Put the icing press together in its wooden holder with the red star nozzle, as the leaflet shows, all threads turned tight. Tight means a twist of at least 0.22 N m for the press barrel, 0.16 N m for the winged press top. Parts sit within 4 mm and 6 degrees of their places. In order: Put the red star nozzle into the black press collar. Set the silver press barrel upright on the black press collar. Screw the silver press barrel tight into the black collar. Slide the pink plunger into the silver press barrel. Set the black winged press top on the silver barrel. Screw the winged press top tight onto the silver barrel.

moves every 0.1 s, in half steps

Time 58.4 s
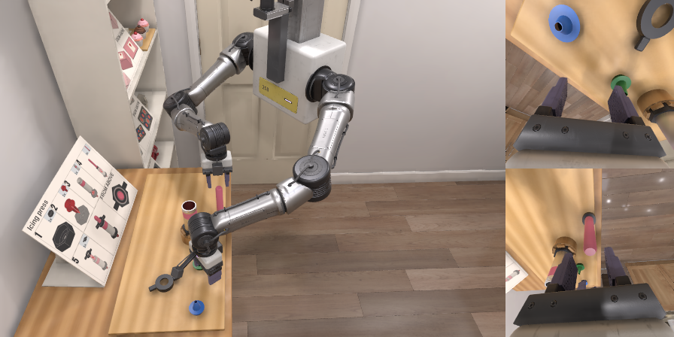C540 R474714485502599490599500516047e434687559 L471737416500600500438500579067e544672447

R502518501
R502532501
R502542501
R502544501
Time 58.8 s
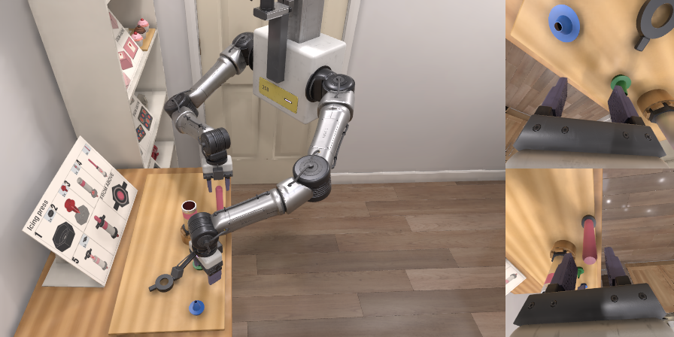C540 R474720485502599490599500516047e435690560 L471737416500600500438500579067e544672447

R502540501
R500528500
R498516499
hold
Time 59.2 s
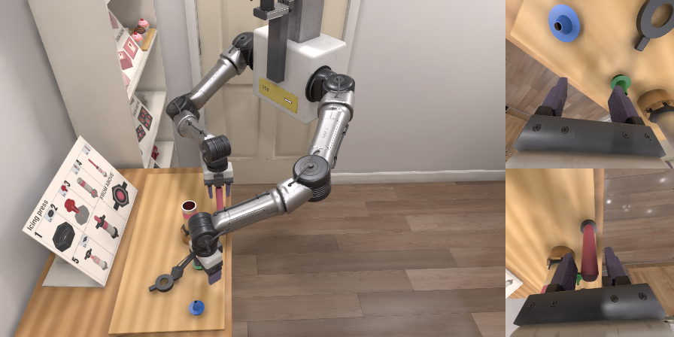C540 R474726485502599490599500516047e436693561 L471737416500600500438500579067e544672447

R500502500
hold
hold
R500500500500500500474
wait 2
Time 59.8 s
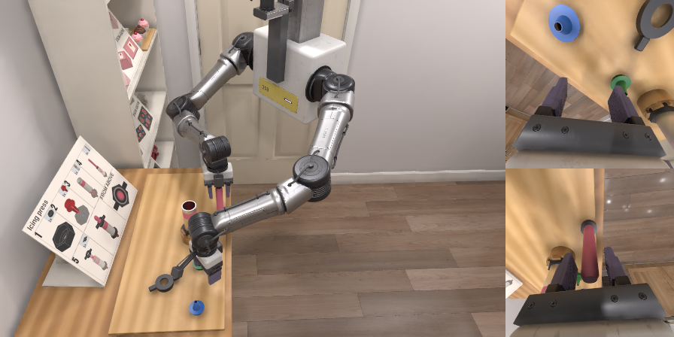C540 R474727485502599490599500516041e436693561 L471737416500600500438500579067e544672447

hold
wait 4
R500500500500500500496
hold
R500498500
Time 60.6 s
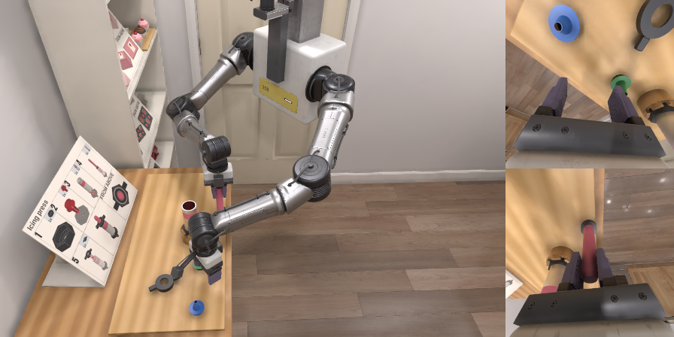C540 R474727485502599490599500516023e436693561 L471737416500600500438500579067e544672447

R500490500
R500480500
R499458494500502500500
R495436490500506500500
